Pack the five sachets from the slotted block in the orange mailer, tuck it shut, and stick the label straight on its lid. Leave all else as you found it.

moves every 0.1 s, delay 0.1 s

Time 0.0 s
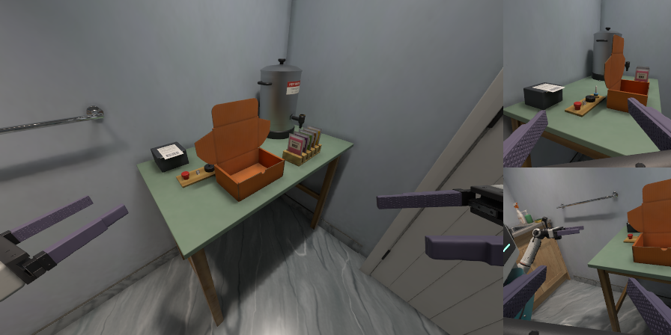C534 R555551292406527519528537588128e624583223 L416569317538509592592483464128e414611203 E500534

hold
E500509
E501529
E502548
E502550
E501534
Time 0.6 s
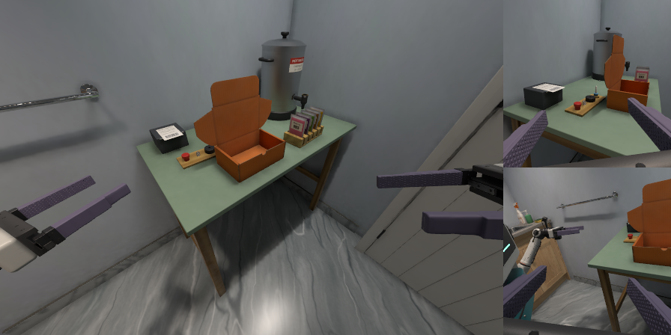C543 R555548293406527520529537588128e623580224 L416565319539509592591483463128e414608205 E500543

hold
hold
hold
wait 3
R500499500 L500499500
R500494500e500494500 L500494500e500494500
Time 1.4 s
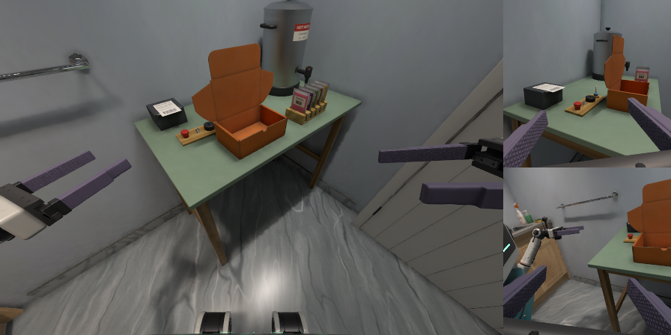C546 R555546294406527520529537588128e624578225 L416564320539509592591483463128e414606206 E500546

R500486500e500486500 L500486500e500486500
R500479500e500480500 L500479500e499480500
R500475500e502476502 L500475500e497478502
R500475500e502476502 L500475500e497479502
R500479500e500479500 L500479500e499480501
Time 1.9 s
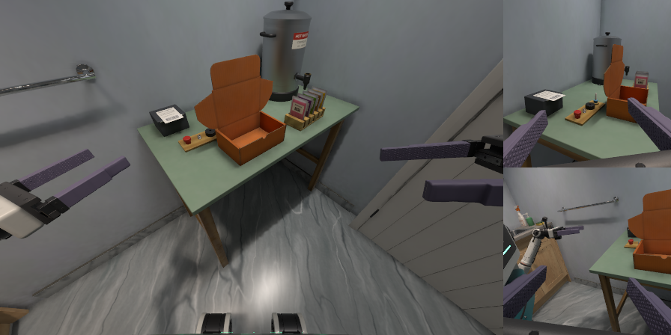C546 R555545294406527520529537588128e624577226 L416562320539509592591483463128e413606207 E500546

R500481500e499481499 L500481500e501480499
R500480500e499480500 L500480500e501480499
R500481500e499480500 L500481500e501480499
R500486500e498483498 L500485500e505481497
R500494500e498491497 Le505488497
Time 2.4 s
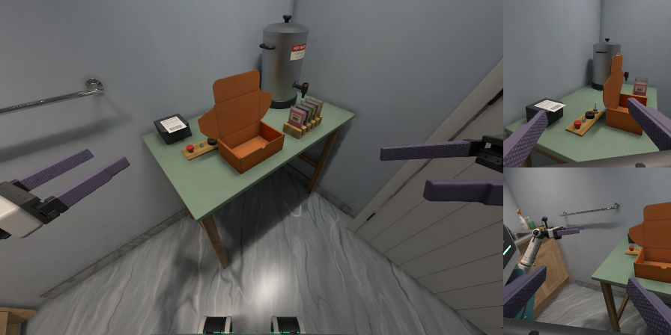C546 R555546294406527520529537588128e624578225 L416563320539509592591483463128e413606206 E500546

hold
hold
hold
hold
R495505493500500500472 L505502508494501503472
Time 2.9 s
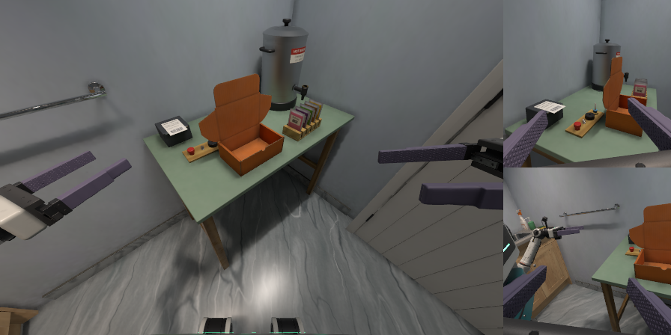C546 R555547294406527520529537588128e624578225 L416564320539509592591483463128e414606206 E500546

R488511486 L511506517487502506500
R483516481 L518509521481502509500
R481519478500499500500 L523511520478501512500
R481520477 L525512514477499513500e447462555
R482518478 L526513507476498513500e455455561
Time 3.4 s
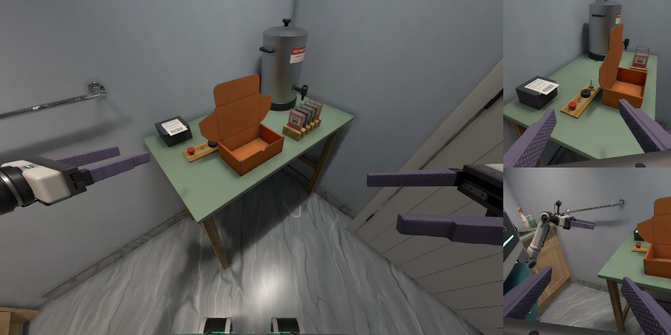C546 R546555283406527520529537588100e615588215 L427569330535546581593488467100e387593227 E500546

R485515481 L525513499477498513500e466452560
R487512485500500500500 L522514491479498513500e482458556
R490509489 L520513486481499512500e495467552
L518510484484499510500e501472544
R499501499 L513507486488499507500e503478532
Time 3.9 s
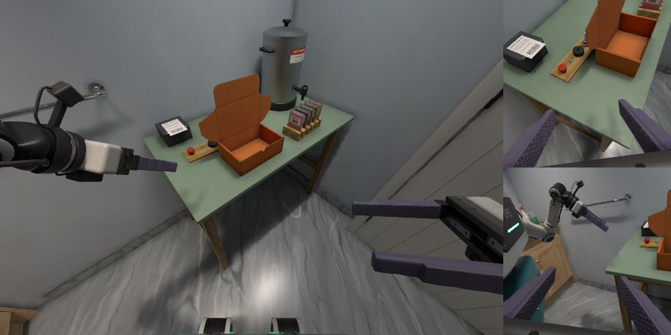C546 R540561276406527520529537588100e608593207 L437575326519577560596498473100e378575252 E500546

L506503492494500503500e503489515
L502501497
hold
hold
B500500499
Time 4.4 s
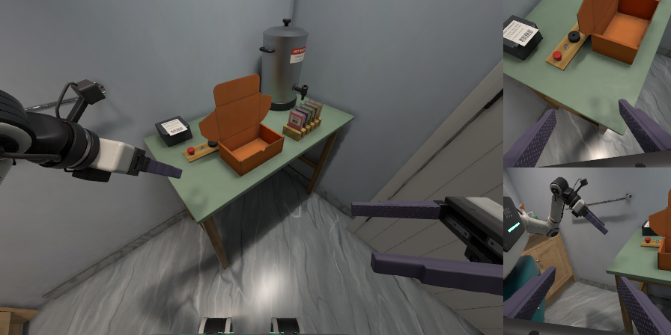C546 R540561276406527520529537588100e608593207 L440577323515583554597500474100e379570260 E500546

B500500494
B500500486
B500500477
R501500499 L501500501 B500500469
B500500462
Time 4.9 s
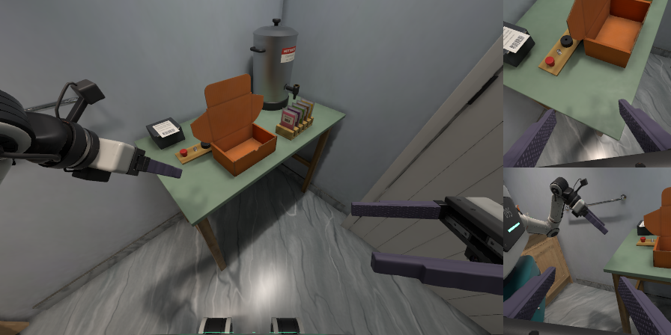C546 R540561276406527520529537588100e608593207 L440577323515583554597500474100e379570260 E500546

R500500500500501500500 B500500455
B500500448
L501500500 B500500441
R501500500 B500500436
B500500431
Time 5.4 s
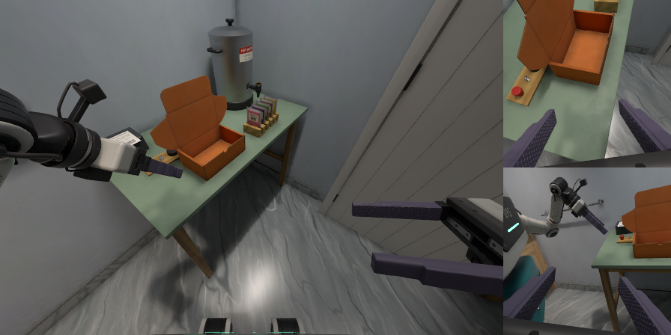C546 R540561276406527520530537588100e608593206 L440577324515583554597500474100e379570260 E500546

B500500427
B500500424
B500500422
B500500420
B500500419
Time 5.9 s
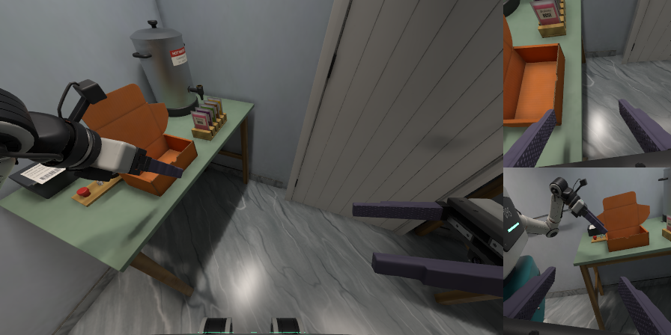C546 R540561276406527521530537588100e608593210 L440577324515583554597500474100e378570257 E500546

B500500419
B500500420
B500500421
B500500424
B500500428
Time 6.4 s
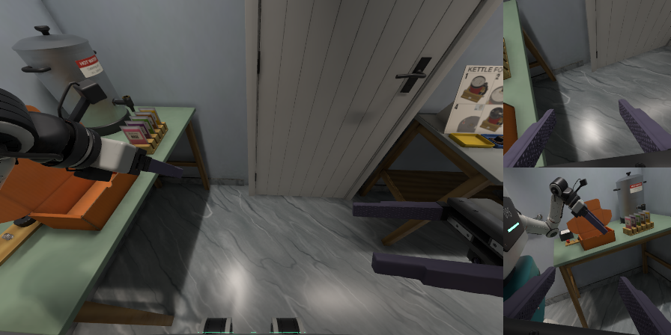C546 R540561276406527521530537588100e608593210 L440577324515583554597500474100e378570257 E500546

B500500432
B500500437
B500500442
B500500449
B500500456
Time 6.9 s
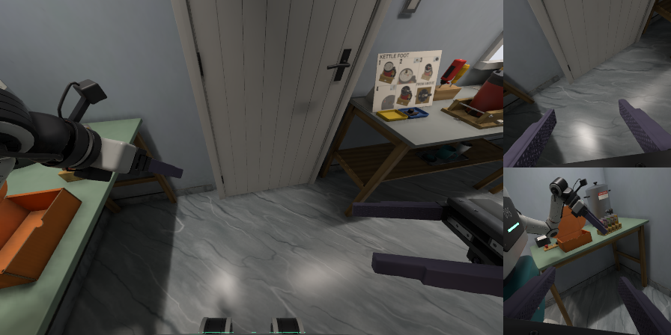C546 R540561276406527521530537588100e607593206 L440577324515583554597500474100e379570261 E500546

B500500463
B500500470
R499500500 L499500500 B500500478
B500500487
L499500499 B501500495
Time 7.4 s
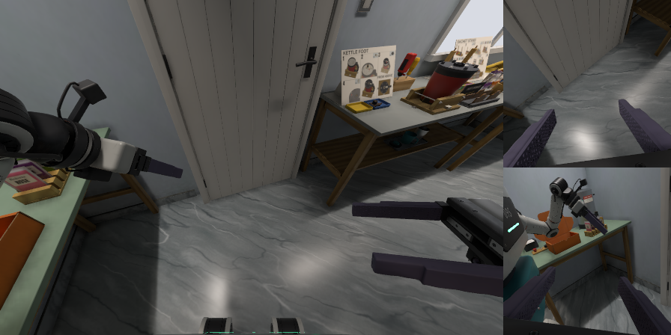C546 R540561276406527520530537588100e608593206 L440577324515583554597500474100e379570260 E500546

B506500499
B516500500
B527500500
B538500500
B547500500
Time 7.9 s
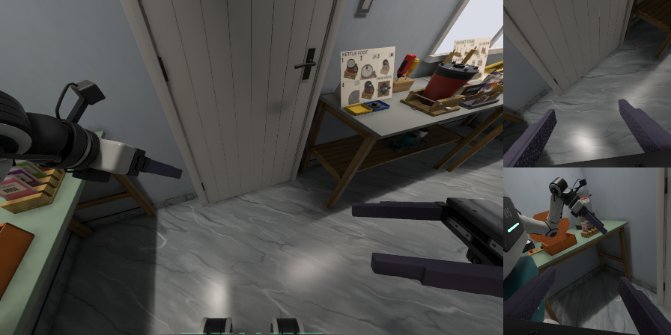C546 R540561276406527521530537588100e608593205 L440577323515583554597500474100e379570258 E500546

B555500500
B560500500
R500500501 B563500500
B564500500
B564500501
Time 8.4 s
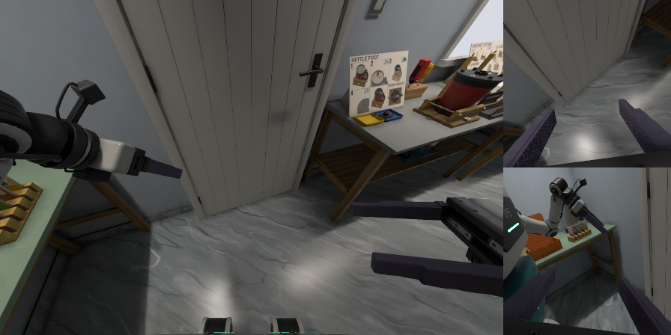C546 R540561276406527520530537588100e608593203 L440577323515583554597500474100e379570256 E500546

B561500501
B556500500
B550500500
B542500500
B532500500
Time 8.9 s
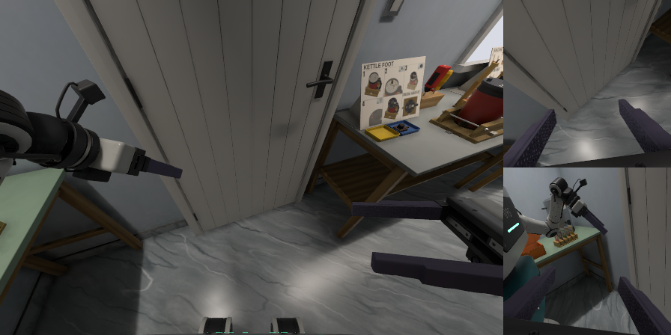C546 R540561276406527520530537588100e608593206 L440577323515583554597500474100e379570260 E500546

L500499499 B521500500
B510500500
B502500502
B500500506
B502500512
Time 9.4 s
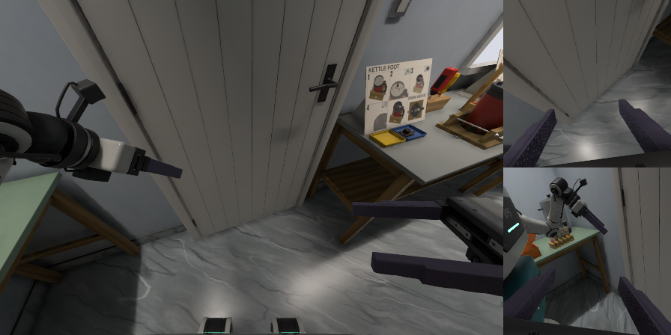C546 R540561276406527520530537588100e608593207 L440577323515583554597500474100e379570260 E500546

B504500518
B506500523
R499500500500499500500 B507500528
L499500500 B508500534
B508501540
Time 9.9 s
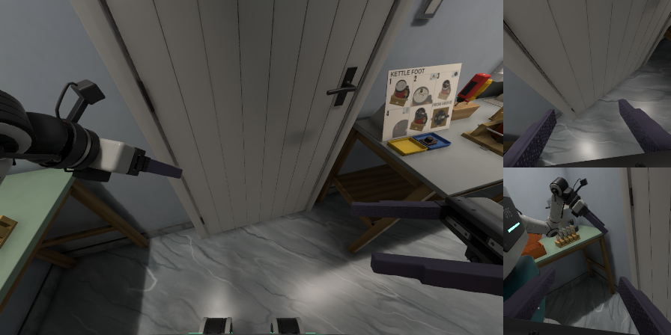C546 R540561276406527520529537588100e608593205 L440577323515583554597500474100e380570261 E500546

B509501544
B510500549
B512500553
B513501558
B513501562
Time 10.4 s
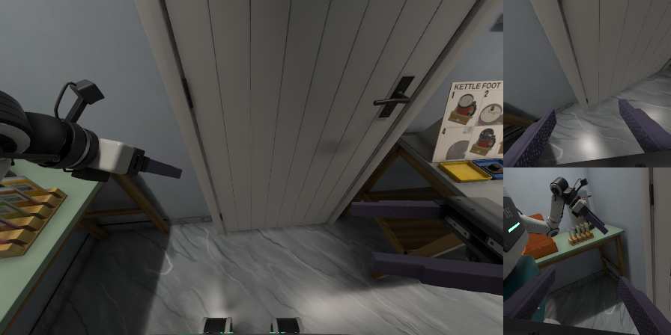C546 R540561276406527519529537588100e608593204 L440577323515583554597500474100e380570262 E500546

B513501566
L500500499 B514501569
B515501572
B516501575
L499500500 B516501577
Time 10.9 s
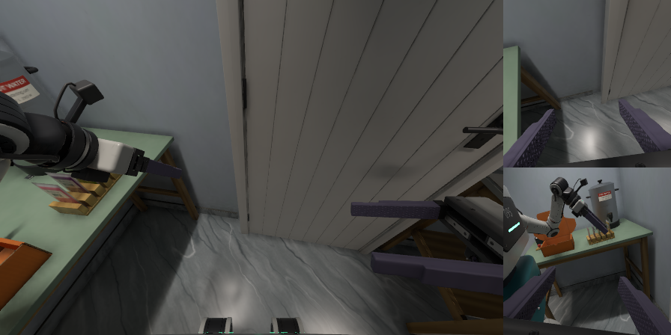C546 R540561276406527519529537588100e608593203 L440577323515583554597500474100e380570262 E500546

B517501579
B517501581
B517501583
L500500500500499501500 B518501583
B518502584
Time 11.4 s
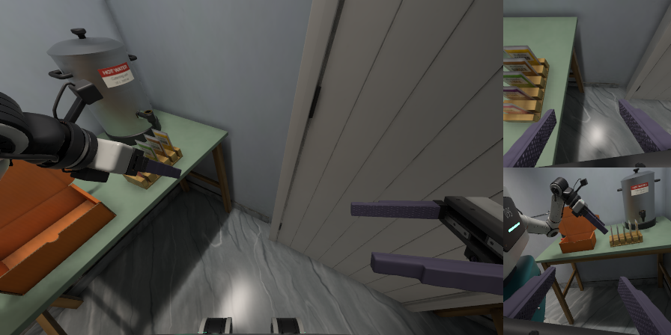C546 R540561276406527519529537588100e608593207 L439577323514583554597500474100e379569260 E500546

R500500501 B518502584
B517501584
B517501584
B517501583
B518501581
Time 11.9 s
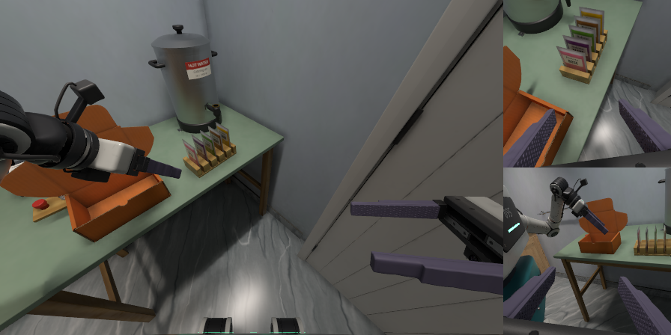C546 R540561277406527519529537588100e608593207 L439577323514583555597500475100e379569260 E500546

B517501579
B516502577
B516502575
B515501573
B514500570
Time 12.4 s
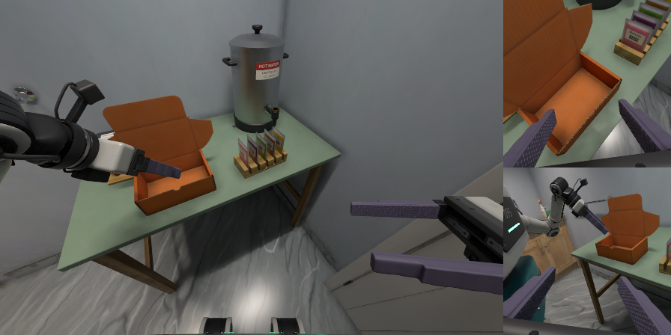C546 R540561276406527519529537588100e608593203 L439577323514583555597500475100e381569262 E500546

B514501566
B513501562
B512501558
B511500553
L501500500 B511500549
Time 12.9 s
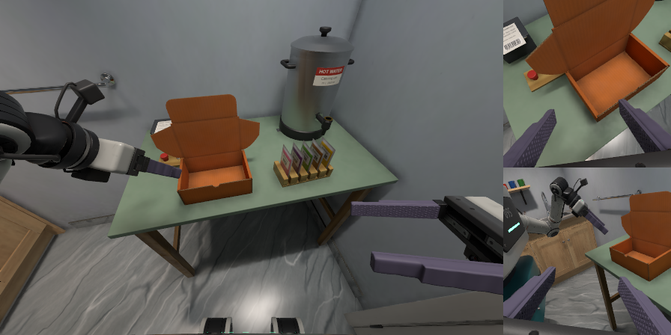C546 R540561277406527519529537588100e608593205 L439577323514583555597500475100e380569262 E500546

B510500544
B508500539
B507500534
R501500499 B506501530
B505501524
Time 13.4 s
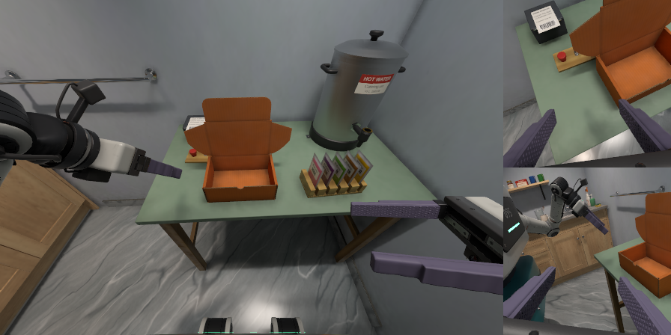C546 R540561277406527519529537588100e608593206 L440577323514583555597500475100e380569261 E500546

L500500500 B504500518
L501500500500501500500 B503500512
B501500507
L500500500
hold
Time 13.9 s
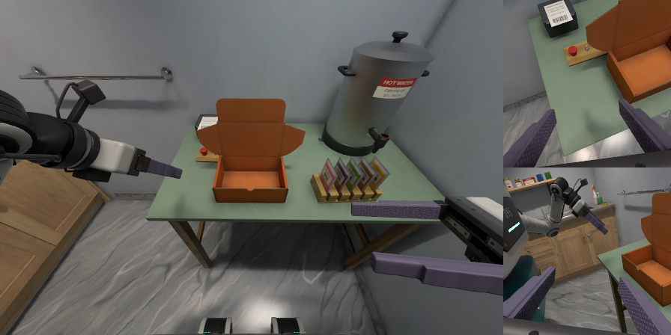C546 R540561276406527519529537588100e608593207 L440577323514583554597500474100e379569260 E500546

hold
hold
hold
R494509506502497497500
R488519514504493494500
R484526521505491491500
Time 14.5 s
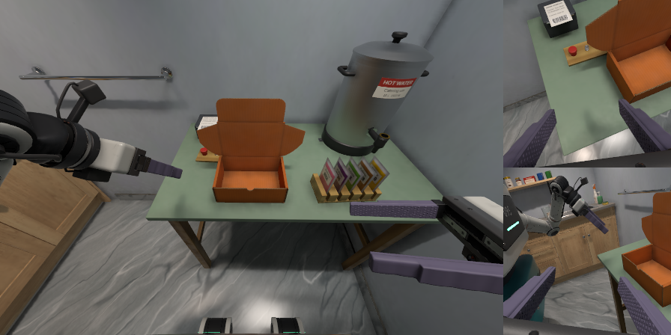C546 R538564278406529517527535590100e610592211 L440577323514583554597500474100e379569260 E500546

R481530527506491488500
R480532532507490483500
R481531537508491480500e514480564
R486527538508493478500e500486566
R489522536507495477500e489489565
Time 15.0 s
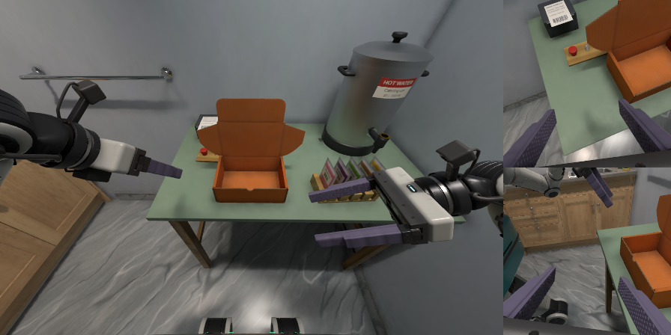C546 R528580295416554504516517597100e617584241 L440577323514583554597501474100e379569260 E500546

R493517536506497475500e483485565
R497513537505497473500
R502509536505497472500
R507505533504498471500e482460553
R512502530503498471500e487448546
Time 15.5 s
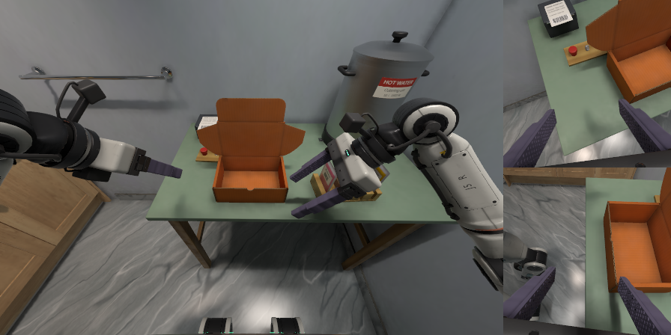C546 R526588314451587505512501599100e606570275 L440577323514583554597501474100e379569260 E500546

R518499527502498471500e486446539
R522498524501498472500e483447532
R524496523500497472500e481448526
R527495521499496472500e477450522
R530495520498496472500e477454517
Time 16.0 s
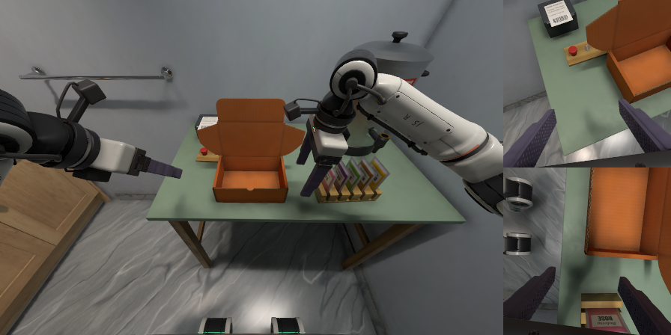C546 R536588327498600505507495600100e599547290 L440577323514583554597500474100e379569260 E500546

R530496518498496473500e475461513
R529496516498496475500e475467510
R525496514498496479500e477472507
R520496511498496483500e482480504
R512498506499498490500e489488502
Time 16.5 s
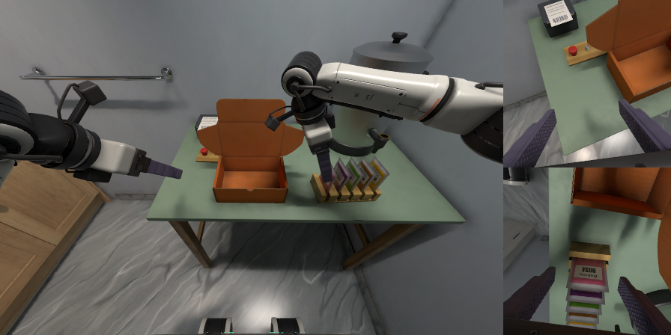C546 R551586336545589502497499600100e586526296 L440577323514583554597500474100e379570260 E500546

R504499502
hold
hold
hold
R505510500e503500499
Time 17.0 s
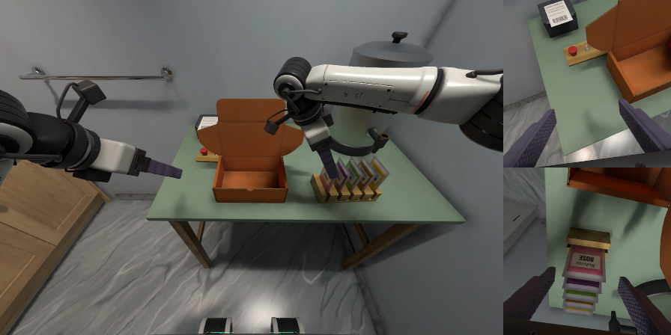C546 R554585338553585502496500600100e583523297 L440577323514583554597500474100e379569260 E500546

R511520499e506498498
R513522499e508498497
R511519500e506496497
R509515500500500500500e503496498
R506511500500500500462e502498499
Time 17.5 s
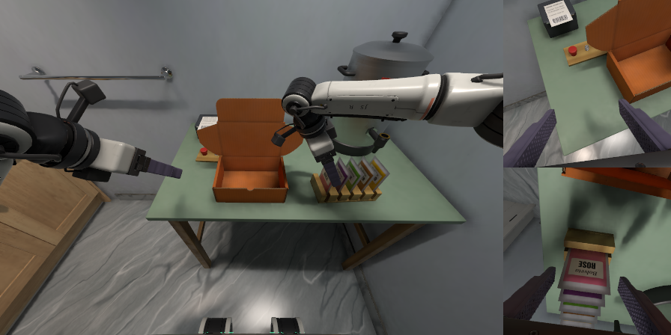C546 R560595338553585502496500600100e586521296 L440577323514583554597500474100e379569260 E500546

R504506500e502498499
Re501501500
hold
hold
hold
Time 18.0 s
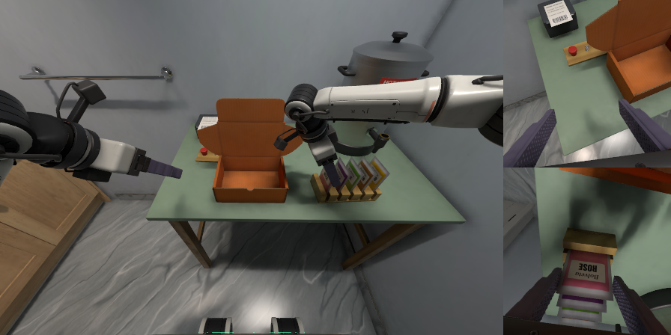C546 R561596338553585502496500600074e586522295 L440577323514583554597500474100e379569260 E500546

hold
R500501500
hold
hold
R500494500e498491499
R500486500e496480497
